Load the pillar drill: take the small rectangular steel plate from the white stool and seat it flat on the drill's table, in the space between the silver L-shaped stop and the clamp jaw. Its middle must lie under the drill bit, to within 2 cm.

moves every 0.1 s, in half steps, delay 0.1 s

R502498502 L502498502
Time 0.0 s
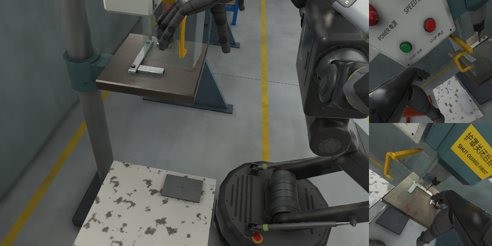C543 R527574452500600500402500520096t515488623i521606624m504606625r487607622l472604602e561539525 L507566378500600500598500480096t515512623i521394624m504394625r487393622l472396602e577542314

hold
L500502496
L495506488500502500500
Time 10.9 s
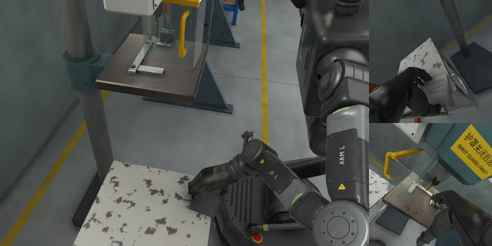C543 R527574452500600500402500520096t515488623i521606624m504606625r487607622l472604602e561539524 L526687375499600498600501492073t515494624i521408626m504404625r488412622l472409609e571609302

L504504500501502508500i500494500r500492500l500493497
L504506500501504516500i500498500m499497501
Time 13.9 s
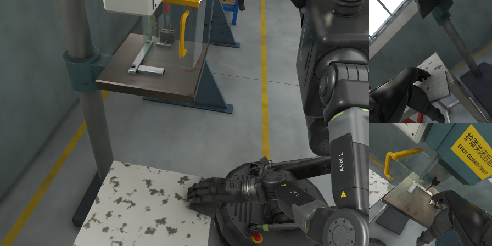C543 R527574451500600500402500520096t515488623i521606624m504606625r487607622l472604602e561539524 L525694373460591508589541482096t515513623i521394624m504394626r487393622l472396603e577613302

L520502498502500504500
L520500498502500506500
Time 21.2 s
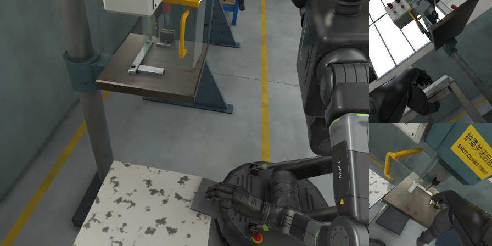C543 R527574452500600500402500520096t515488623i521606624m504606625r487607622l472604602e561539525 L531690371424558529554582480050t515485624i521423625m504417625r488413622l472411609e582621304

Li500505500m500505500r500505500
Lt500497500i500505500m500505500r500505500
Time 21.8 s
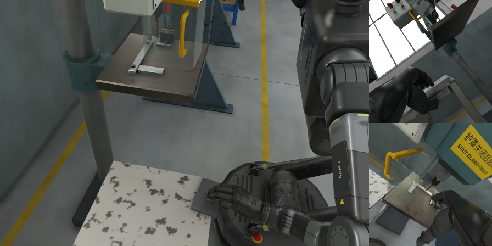C543 R527574451500600500402500520096t515488623i521606624m504606625r487607622l472604602e561539525 L531690371424558529554582480036t515480624i521432625m504426625r488422622l472410609e582621304

Li500505500m500505500r500505500
Lt500497500i500505500m500505500r500505500
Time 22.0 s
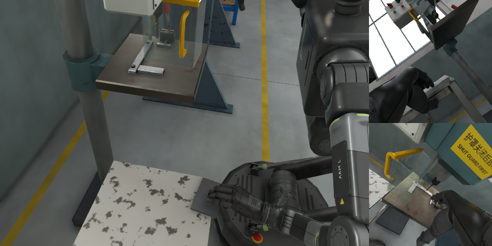C543 R527574451500600500402500520096t515488623i521606624m504606625r487607622l472604602e561539525 L531690371424558529554582480031t515478624i521434625m504429625r488425622l472410609e582621304

Lt500497500i500505500m500505500r500505500
Lt500497500i500505500m500505500r500505500
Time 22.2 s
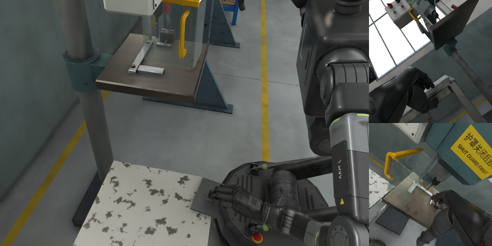C543 R527574451500600500402500520096t515488623i521606624m504606625r487607622l472604602e561539525 L531690371424558529554582480027t515477624i521438625m504432625r488429622l472410609e582621304

Lt500497500i500505500m500505500r500505500
Lt500497500i500505500m500505500r500505500
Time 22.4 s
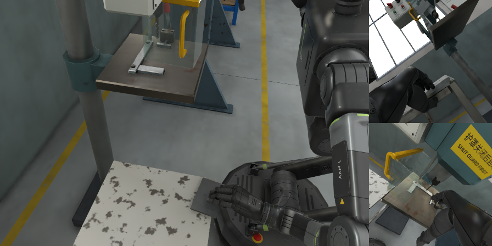C543 R527574451500600500402500520096t515488623i521606624m504606625r487607622l472604602e561539525 L531690371424558529554582480022t516475624i521440625m504435625r488432622l472410609e582621304

Lt499497500i500505500m500505500r500505500
Lt499496500i501500500m500505500r500505500
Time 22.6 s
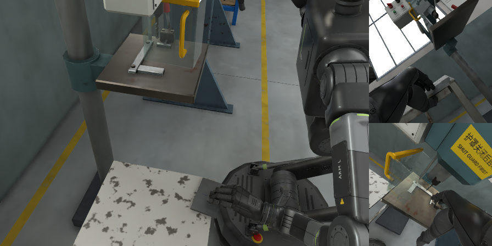C543 R527574451500600500402500520096t515488623i521606624m504606625r487607622l472604602e561539525 L531690371424558529554582480018t516473624i521442626m504438625r488435622l472410609e582621304

Lt500496500i500499499m500505500r500505500
Lt500496500m500505500r500506500
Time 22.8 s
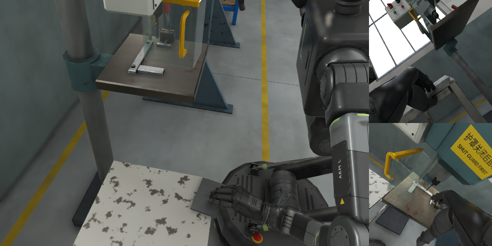C543 R527574452500600500402500520096t515488623i521606624m504606625r487607622l472604602e561539525 L531690371423558529554582480014t515471624i521443626m504441625r488438622l472410609e582621304

Lt500496500m500505500r500506500
Lt500501500m500501499r500506500
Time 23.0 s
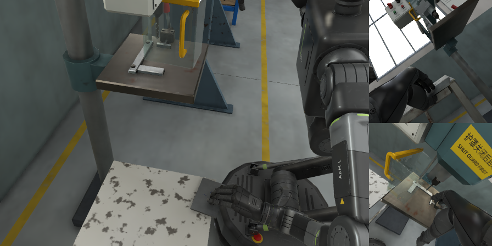C543 R527574451500600500402500520096t515488623i521606624m504606625r487607622l472604602e561539525 L531690371423557529554582480012t515469624i521442625m504442626r488441622l472410609e582621304

L498492502500500502500t501493498i500504499m500503498r500506500
L496476504503500508500t501491497i500505499m500504498
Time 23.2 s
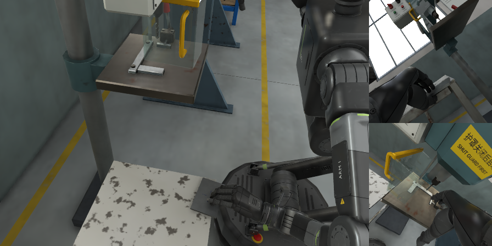C543 R527574451500600500402500520096t515488623i521606624m504606625r487607622l472604602e561539525 L531690371423557529554582480013t515470625i521442625m504442626r488445622l472410609e582621304

L499460508503500512500t501489497i500505499
L501450510505498516500t501490497i500503499m500503499r500503499
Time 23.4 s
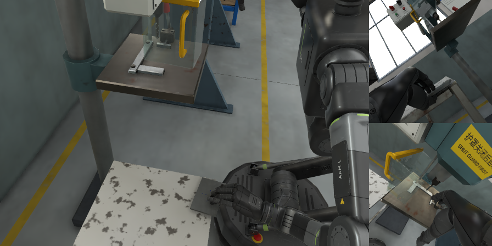C543 R527574451500600500402500520096t515488623i521606624m504606625r487607622l472604602e561539525 L531687371422555530551584481006t515467624i521445624m504445625r488447622l472410609e582621304

L505446512505498516500t501491497i500503499
L507444513505498518500t501490497i500503499m500502499r500503499
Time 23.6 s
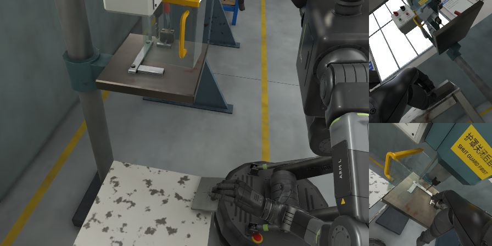C543 R527574451500600500402500520096t515488623i521606624m504606625r487607622l472604602e561539525 L531682372419550530547586483003t516465623i521447624m504446624r488448622l472410609e582620304

L507456513505498516500t501490497i500504499
L505474508t501489496i499505498m500502499
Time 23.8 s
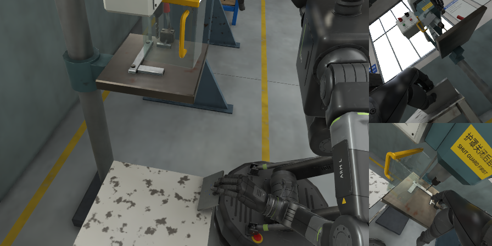C543 R527574452500600500402500520096t515488623i521606624m504606625r487607622l472604602e561539525 L532677373416545530542589484003t516465623i521446624m504447624r488449622l472410609e582619303

Lt500487496i499508497m500503499
Lt500486495
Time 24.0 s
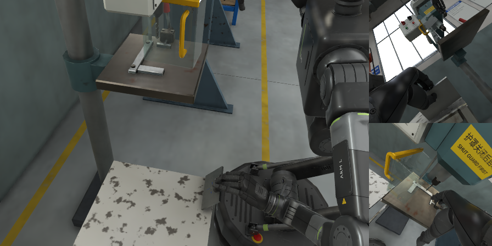C543 R527574451500600500402500520096t515488623i521606624m504606625r487607622l472604602e561539525 L532675374415543530540590485003t516465623i521445625m504447624r488449622l472410609e583620304

Lt500485495i500509497r500502499
L502492502500500502500t500483494i500509496l500501500
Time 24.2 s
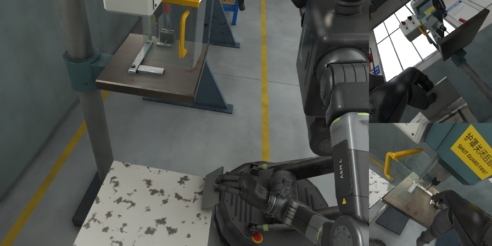C543 R527574451500600500402500520096t515488623i521606624m504606625r487607622l472604602e561539525 L532675374415543530540590485003t516465623i520446624m504448624r488449622l472410609e583619303

L500470506503498510500t500482494i500510496m501503499
L501444512505496518500t500481493i499511496
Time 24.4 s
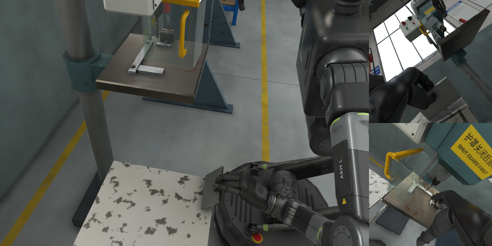C543 R527574451500600500402500520096t515488623i521606624m504606625r487607622l472604602e561539525 L532675374415542530540591486003t516465623i521446625m504448624r487450621l472411609e583619303

L506422520508494525500t500480492i499511495m500504498l501502500
L514410527509490531500t500478492i499512495
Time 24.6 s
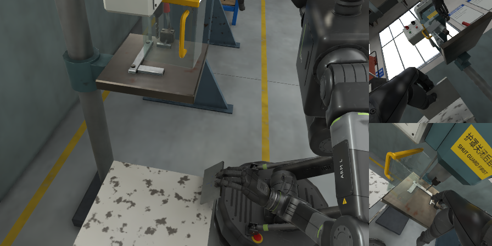C543 R527574451500600500402500520096t515488623i521606624m504606625r487607622l472604602e561539525 L532668375411536530534593488002t516464623i521446625m505448624r487450621l472411609e583619303

L521400538511488535500t501477491i499513494m500505498
L526398546511486537500t501476490l500502500
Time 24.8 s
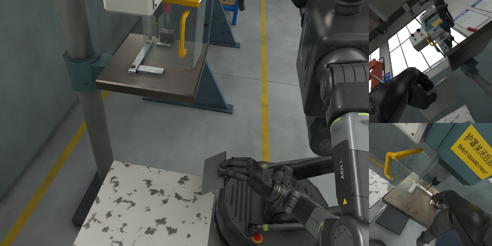C543 R527574451500600500402500520096t515488623i521606624m504606625r487607622l472604602e561539525 L533659378407525527524597492002t516464623i521446625m504448624r487450621l473413609e583619303

L527398556511484535500e508548521
L523400560509484533500t501475489i500515493m501506497r501502499
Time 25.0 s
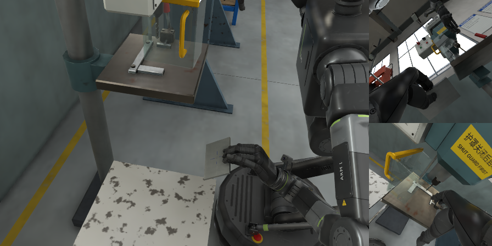C543 R527574452500600500402500520096t515488623i521606624m504606625r487607622l472604602e561539525 L536649382403513523512599497002t516464623i520446625m504448624r487450621l473414609e584623305

L518402569506488528500t501474488l500502500
L512404575504490524500t501473488i499516493
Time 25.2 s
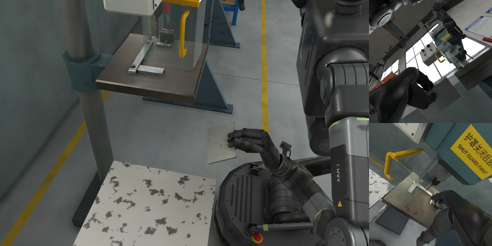C543 R527574452500600500402500520096t515488623i521606624m504606625r487607622l472604602e561539525 L537641386402505519505600499002t516464623i521446625m504448624r487450621l473415609e585628307

L505408584503494516500t501472487
L497412591501496510500t501471486i496516492m500507496l500502500
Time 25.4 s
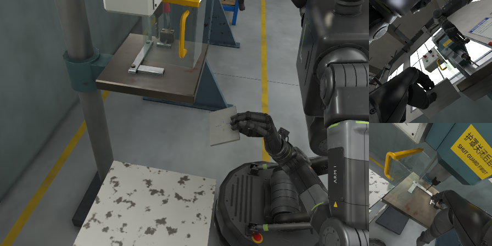C543 R527574451500600500402500520096t515488623i521606624m504606625r487607622l472604602e561539525 L539629395401495514495600501001t516464623i522447625m505448624r488449622l473416609e586634311

L490422595500500502500t501470485i498518491
L484430600498502496500
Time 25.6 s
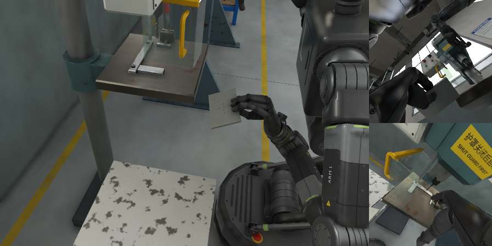C543 R527574452500600500402500520096t515488623i521606624m504606625r487607622l472604602e561539524 L538621404401493512493600501001t516463623i517446625m504448624r488450621l473418609e587642317

L476438604497504492500t503470485i503520490m500507496r500503499l500502500
L472446607497506490500
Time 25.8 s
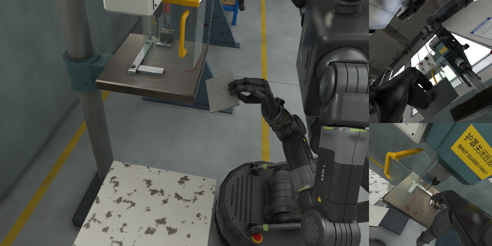C543 R527574451500600500402500520096t515488623i521606624m504606625r487607622l472604602e561539524 L536615413401496512496600501000t516462623i519446625m504448624r488450621l473418609e587652327

L469454613497510488500t502468483i500521489m501508495r500504498l500502500e479574640
L469462615497510486500e477558644
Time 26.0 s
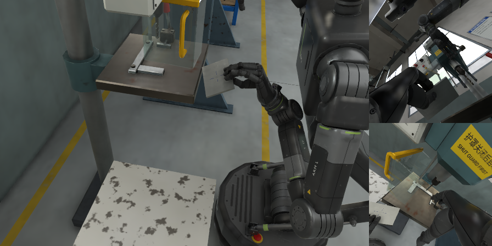C543 R527574452500600500402500520096t515488623i521606624m504606625r487607622l472604602e561539524 L533610424401499513499600500000t517463623i520446625m504449624r488451621l473420609e586660339

L467474617497510488500t501467483i499522489r501504498l500502500e477542644
L469482613497508490500e480526632
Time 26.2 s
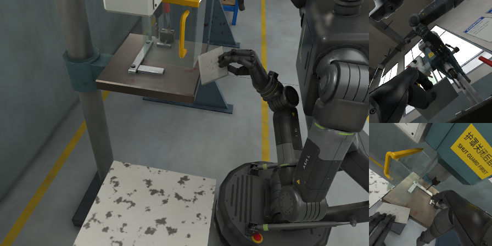C543 R527574452500600500402500520096t515488623i521606624m504606625r487607622l472604602e561539524 L530607435401504515504600500000t517462623i519446625m505449624r488452621l473420609e584666354

L476494596e480514604
L484498572500504496500r500503499l500502500e484504572
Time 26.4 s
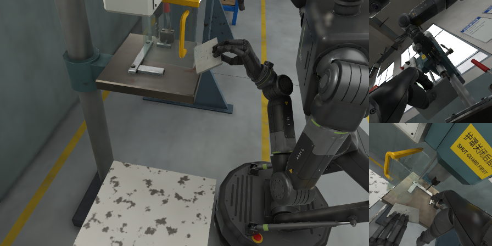C543 R527574452500600500402500520096t515488623i521606624m504606625r487607622l472604602e561539524 L527605445402508517507600499000t517462623i521446625m505449624r488452621l473422609e583669367

L491502541e491500537
hold
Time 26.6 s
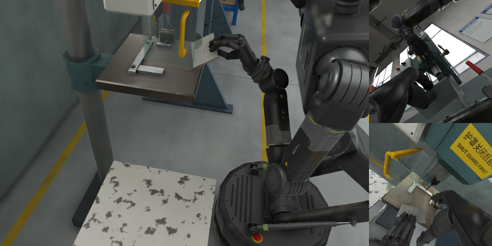C543 R527574452500600500402500520096t515488623i521606624m504606625r487607622l472604602e561539524 L525606452402509518509600499000t517462623i521446625m505449624r488451621l473422609e581670375

L500498502r501504498l500502500
hold
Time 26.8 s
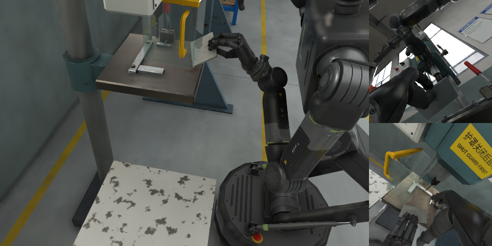C543 R527574452500600500402500520096t515488623i521606624m504606625r487607622l472604602e561539524 L525606452402509518509600499000t517462623i521446625m505449624r487452621l473423609e581670377

hold
L500504498500510502500m499508496l500502500
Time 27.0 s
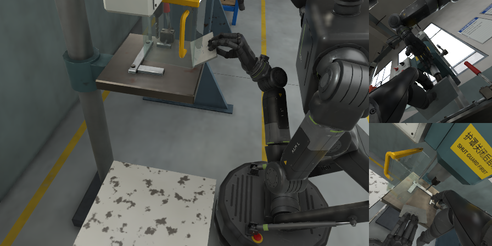C543 R527574452500600500402500520096t515488623i521606624m504606625r487607622l472604602e561539524 L525606452402509518509600499000t517463623i521446625m505449624r488452621l472425609e581670377

L498512494500518502500
L495520490500524500500
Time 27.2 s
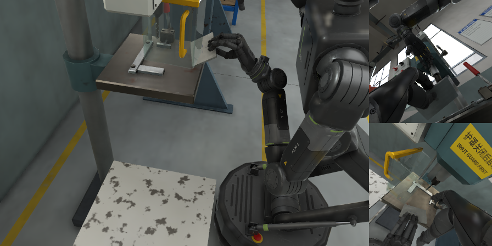C543 R527574452500600500402500520096t515488623i521606624m504606625r487607622l472604602e561539524 L525607453403509522508600498000t517463623i521446625m504449624r488452621l472425609e580670376

L495522490500522500500t500467483i499522488l500502500
L496530494500516500500
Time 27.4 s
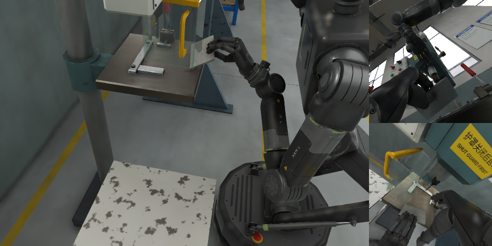C543 R527574452500600500402500520096t515488623i521606624m504606625r487607622l472604602e561539524 L524609452405509530509600497000t517463623i521446625m503449624r488452621l472426609e578669370

L498538498500508502500
L498544500l500502500
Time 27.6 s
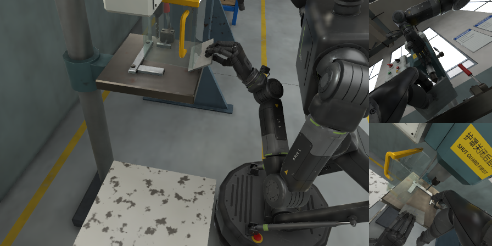C543 R527574452500600500402500520096t515488623i521606624m504606625r487607622l472604602e561539524 L524612452407509535508600497000t516463623i520446625m503449624r488452621l472427609e577668364

L498542500
L500536500
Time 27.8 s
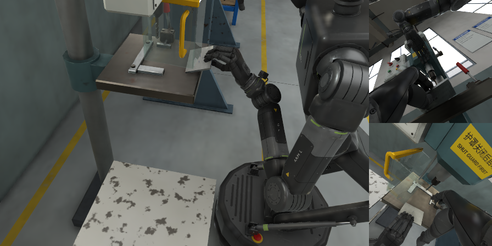C543 R527574452500600500402500520096t515488623i521606624m504606625r487607622l472604602e561539524 L523617452407508535508600497000t515463623i520448624m503449624r488451621l472428609e577667361

L500530500i500519490m501507496l500502500
L500518500t502465482i500517492r501506497l500502500
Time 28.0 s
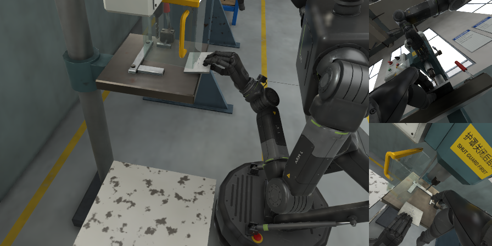C543 R527574452500600500402500520096t515488623i521606624m504606625r487607622l472604602e561539524 L523620452407508535508600497000t514464624i520450623m503449624r487450622l472429609e577667359

hold
Lt503464481i500515492m501506497l500502500
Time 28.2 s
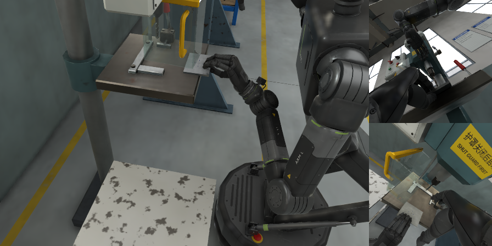C543 R527574452500600500402500520096t515488623i521606624m504606625r487607622l472604602e561539524 L523622452407508535507600497000t514465624i520450623m503450623r487450621l472430609e577667359

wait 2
Lt511506500i499492501m499491501r500490501l500495500
Lt514519500i498493501m500492500r501492500
